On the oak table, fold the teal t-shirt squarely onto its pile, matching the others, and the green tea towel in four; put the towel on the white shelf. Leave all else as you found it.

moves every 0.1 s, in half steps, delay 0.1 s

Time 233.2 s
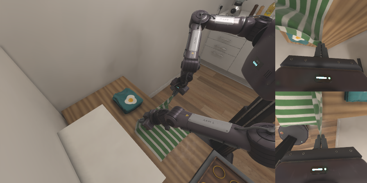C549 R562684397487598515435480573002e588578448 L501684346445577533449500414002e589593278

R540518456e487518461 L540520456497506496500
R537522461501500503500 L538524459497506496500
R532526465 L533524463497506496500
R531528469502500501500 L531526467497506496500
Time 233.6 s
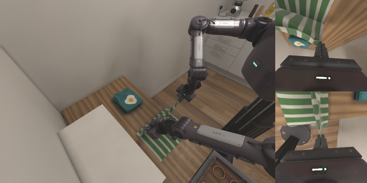C549 R570688387486598515435480573002e585583439 L510689336448579534445500416002e594593269

R529534472502500501500 L531534469497506496500
R527538471503500504500 L527536471497508496500
R524540472 L525538470497508496500
R522540476501500503500 L525540475497508496500
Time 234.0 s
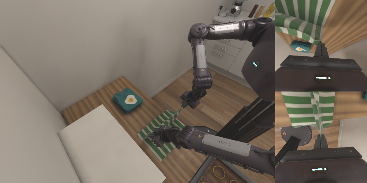C549 R576696380485597517435477573002e584589430 L516696328452581535441500419002e597595266

R516524488 L516524488
hold
R503498504500500500500
hold
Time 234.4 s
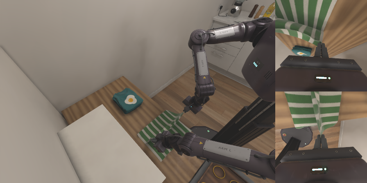C549 R579702376484597517436476573002e585594425 L519702324455582536438500421002e598597265

hold
hold
hold
R503498499
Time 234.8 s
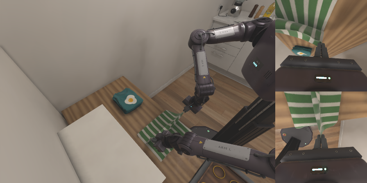C549 R579702376484597518436476573002e585594425 L519702325455582536438500421002e598597265

hold
hold
hold
hold
R513510489502500501500 L514510487498504499500
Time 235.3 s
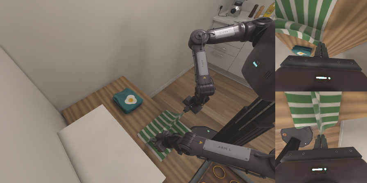C549 R579702376484597518436476573002e585594425 L519702325455582536438500421002e598597265

R522522476 L526520473
R526526473501500503500 L529526468497504496500e504502497
R525526475501500503500 L527526471497506496500
R523528478 L522526476497506496500
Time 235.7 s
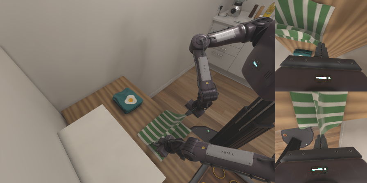C549 R583706371483597518436475572002e586598419 L523707319458583536436500423002e600597263

R519528481 L523528478496504495500
R517528482502500501500 L522528480496504495500
R517528484e511518467 L519528481496506495500
R517528484501500503500 L518530483494506494500
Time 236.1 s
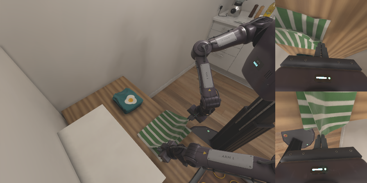C549 R587713366483597520436474572002e588603412 L528713314462586535433500426002e600598263

R516530484e515532481 L518532483494504494500
R513528489e516538491 L517530486494504494500
R511524492502500501500e515532492 L513524489494504494500
R508522493e515526490 L511520492494504494500
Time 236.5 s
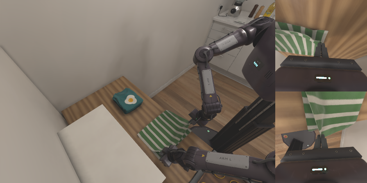C549 R590720363482596520436473572002e591610408 L531720310467589532430500428002e600601265

R507520495501500503500e514522491 L510518494494502494500
R507516495e512520495 L507516492493502496500
R506514497e512520495 L507516495495502497500
R505514498e510516494 L506514497496500495500e498518512
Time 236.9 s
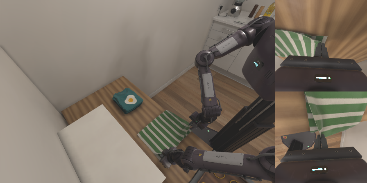C549 R591724361481596521436472572002e594615406 L532725308471591529429499430002e598603268

R503512499501500503500 L505510496494500494500e498518512
Le497512510
R502500501
L504498502
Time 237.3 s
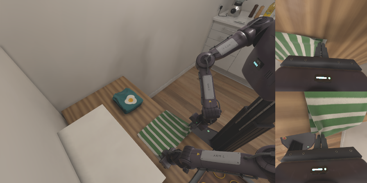C549 R591726360480596522437471572002e595617405 L533727307473593526429500430002e598605269

hold
hold
hold
R503498504
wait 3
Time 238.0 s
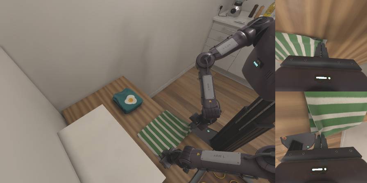C549 R592726361480596522437471572002e595617405 L533727307473593526429500430002e598605269

R502504501 L501502503499500497500
R502510501e508514502 L501504503497500496500
R504510500e511520506 L501504503495502497500
R504506500500500500510e508514502 L502502501496500498510
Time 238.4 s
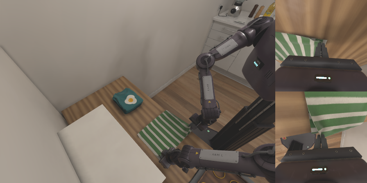C549 R592728360480596522437471572002e596619406 L533728307475594525429500430002e597606270

R505502498500500500505e505508498 L500500500498500499505
R505500498500500500510 L500498500500500500508
R506498497 L500498500
R505498496500500500516 L501498498500500500505
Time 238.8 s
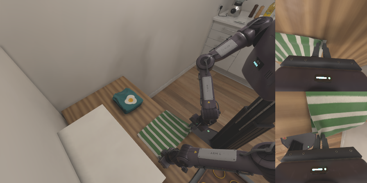C549 R592729360481596522437471572005e597621406 L532729307476594524429500430011e597606272

R504498497 L500498500
R505496498500500500524 L498496499500500500518
R508496498
R508496498500500500505 L501496498500500500503
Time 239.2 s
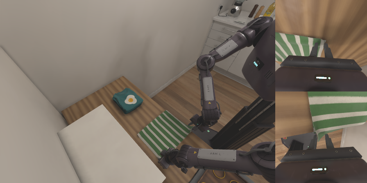C549 R593728359481596522437471572028e598621405 L532729307476594525429500430022e597606272

R507490495498500499500 L501492498
R507484495 L502488496
R506478497496500498500 L502484496
R506472497495500497500 L504480497
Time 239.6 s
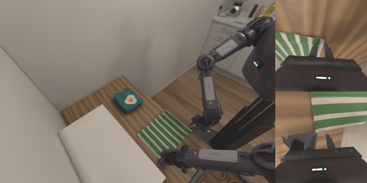C549 R595726357482596521436472572033e598621405 L531727306476594525429500430025e597606271

R505470498496500495500 L504474500
R505470498496500495500 L507470499499498502503
R504466497495500497500 L507466499500496500500
R505464498496500495500 L508462498500496500500
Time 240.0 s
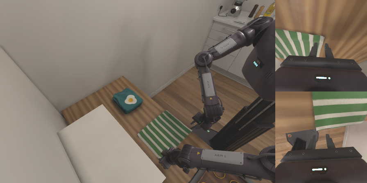C549 R595719356485597517436477573033e595618409 L532722305475594524430500429025e598602268

R503462499494500494500e485478515 L512456499500496500500
R501458498494500494500e479464514 L514452499500494500500
R501454498494500494500e478456511 L513448498500492500500
R503456499494500494500e480456512 L513448498498492499500
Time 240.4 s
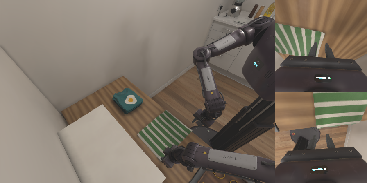C549 R595710356489599513435483574033e592613412 L534712304474594523433500426028e601596262

R502474501496500495500e487472507 L508466502500494500500
R501492503 L505488503500498500500
hold
hold
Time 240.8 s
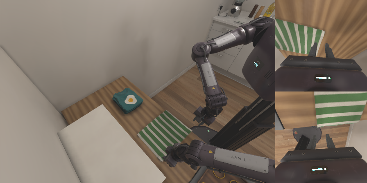C549 R595706355491599510434486574033e589607414 L535706304474594522435500424028e603592258

B500499501
R504498502 B500495506
B501488516
B502479528
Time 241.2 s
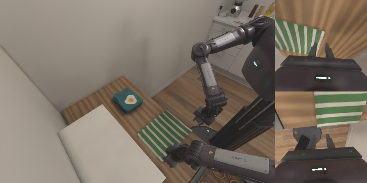C549 R595706355491599510433486573033e588607414 L536707303474594522436500423028e604592258

B503471539
B504463549
B505457558
B506452565
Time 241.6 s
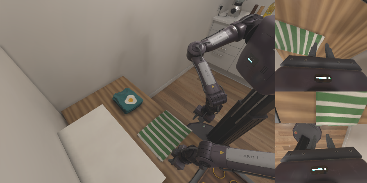C549 R596706360490599509424486564033e582607416 L544706300471594518447500415028e615592263

B507448569
B507445573
B507444575
B508444575
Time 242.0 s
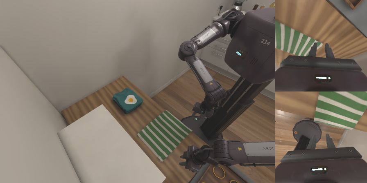C549 R596706366488599506412486546033e570607418 L558706297468594511467500406028e635592276

B508446573
B507449570
B506452564
B505457557
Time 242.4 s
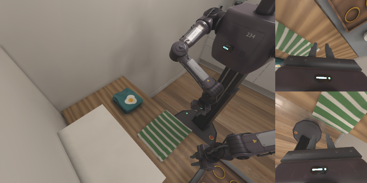C549 R594706372487599503404486525033e558607417 L573706296466594504489500401028e653592293

B504464549
L501498503 B503471539
B502479528
B501488517
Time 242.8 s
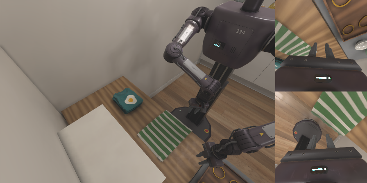C549 R592706376486599502402486511033e549607415 L582706298466594499503500400028e662592308

B500496507
hold
hold
hold
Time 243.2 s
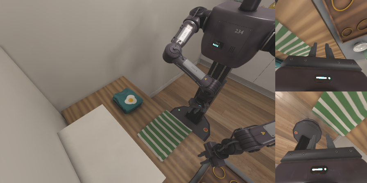C549 R592706376486599501401486509033e548607414 L584707298466594498505500400028e664592310

hold
hold
hold
hold
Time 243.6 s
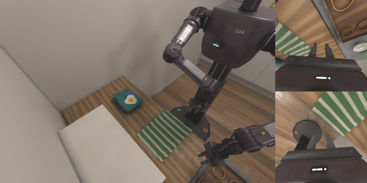C549 R592706376486599501401486509033e548607414 L584706298466594498505500400028e664592310

hold
R498494504498502499500 L497494505501490498500
R492490507498506499500e487482502 L491488509500480496503
R487490507498506499500 L488486509500478496500
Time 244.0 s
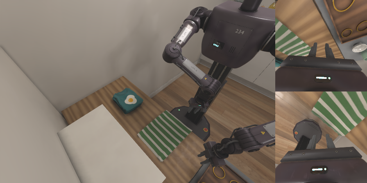C549 R592705376487599501401487511033e547607415 L583706298467594497510500401028e664592310

R487490507496506498500 L491486509500476496500
R485490506496506498500 L491488509500474496500
R484488505496508498500 L491488509500474496500
R482488504496508498500 L491486509500472496500
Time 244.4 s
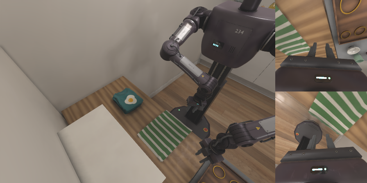C549 R588703377488599500402488516033e544604417 L581703300471595491529500404031e662592311

R478488504498508499500 L492486507503470495500
R473486504498508499500 L491486509503470495500
R470486504496508500500 L491486509502470496500
R469486503496508500500 L491484509502468496500
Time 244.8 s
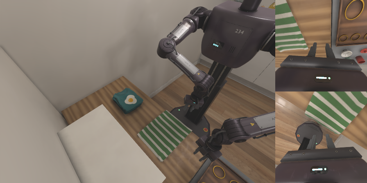C549 R583700377489599498403490522033e539602420 L578701301477597487550500413031e658592311

R467486503496508498503 L493486508503466495500
R467486503496508498500 L492486507503466495500
R463486501496508500500 L491486509503466495500
R462486500496510500500 L491484509502466496500
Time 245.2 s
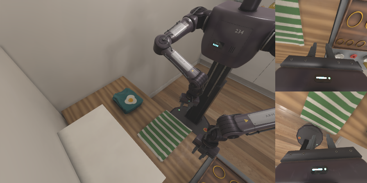C549 R576697377490599496405491529036e534600426 L576698302484598484571500429031e653593312

R462486500496510500500 L491484509504466497500
R462486500496508500500 L493486508504464497500
R460486499496508498500 L493486510504464497500
R459486500496510498500e484482521 L491486509505464498500
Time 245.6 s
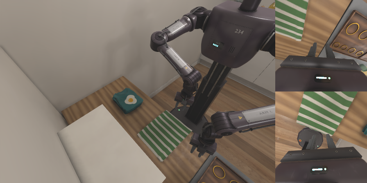C549 R567695377490599494407492535036e530597431 L574695303491598484587500451031e649594313

R457486500497510501500 L491486509505464498500e467498510
R458486498497508501500 L492484507504464497500
R459486496496508500500 L491484509505464498500
R461486497496510500500 L491486509505464498500
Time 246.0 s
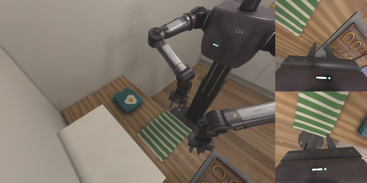C549 R557692376489599492409494542036e526594436 L572692304497599486597500477031e643594315

R461488497496510500500 L492488507505464498500
R460488494497508501500 L492488507504464500500
R463486493497508501500 L491486509504464500500
R464486494496508500500 L492486507504464500500
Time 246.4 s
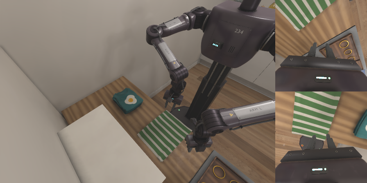C549 R548689374489599490413495548036e524592441 L570689305501599490600500505031e639595316

R467488494496508500500 L492488507504466500500
R467490494497508501500 L493490508504466500500
R468490492497506501500 L491490509505466503500
R473490492497506501500 L492490507505468503500e483496507
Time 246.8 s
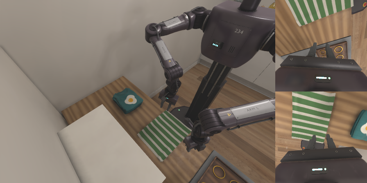C549 R540687372488599488416496554036e523591444 L568687307502600494595500532031e636595318

R474490493497506501500 L492490507504468502500e480488507
R477490492497506501500 L490490506504468502500e482494508
R477490492497506501500 L490490506505468503500e482502508
R477492492500506500500 L490492506504468505500e485504506
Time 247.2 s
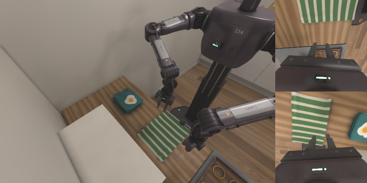C549 R534685370487598487418497558036e522590445 L565685308502600498584500555031e634594319

R476492489500506500500 L490492506503468504503e487498507
R478492490497506501500 L488492505503468504500e485498508
R480490491497504501500 L488490505503470504500
R479492493497504501500 L490490506503470504500
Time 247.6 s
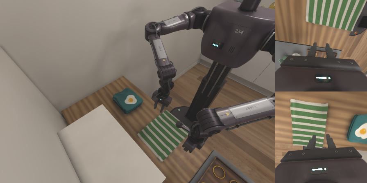C549 R529684367486598487421497561036e522589444 L562684308499600501567500574032e633594319

R478492490497506501500 L488492505504468505500
R478492490497506501500 L488492505504468505500
R480492491499504502500 L487490502503470504500
R480492491499504502500e504494488 L487492502500470504500
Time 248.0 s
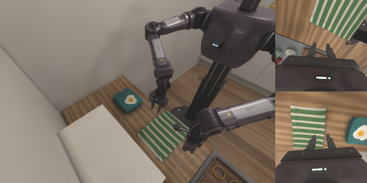C549 R523682365486598486423498564036e522589444 L559682309496600503548500588034e633595319

R480492491497506501500e503494490 L486492504502470505500
R481492492e503494490 L488492505502470505500
R481492492498504499500 L488492505502470505500
R481492490498506499500 L486492504500470504500
